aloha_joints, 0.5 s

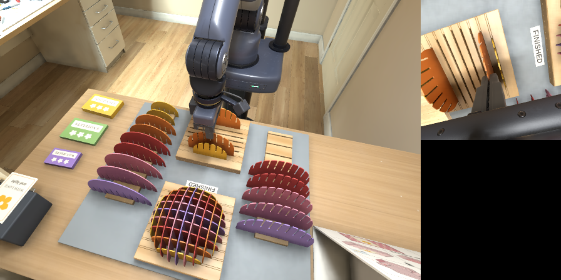R joints 2 36 90 3 54 -94, 505 -3 964, 0 5 -100, 100 1 0, 1. Torso joints 542. Base. Camera 879 85 1441, -59 -14 -80, -25 97 2
[0.033, 0.629, 1.571, 0.061, 0.941, -1.645, 0.01, 0.542, 0.000, 0.000, 0.000]

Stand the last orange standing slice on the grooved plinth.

[0.001, 0.648, 1.576, 0.004, 0.917, -1.580, 0.00, 0.542, 0.000, 0.000, 0.000]
